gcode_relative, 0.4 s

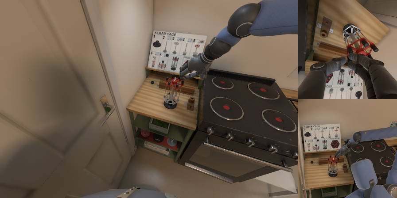R 739 -130 261, 42 27 -87, -23 95 19, 5, tips 0 -15 176, 15 12 176, -15 13 178. Base. Camera 133 7 657, 69 10 -71, 15 -99 0

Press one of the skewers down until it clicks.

G91 G1 X-20.8 Y20.7 Z26.3
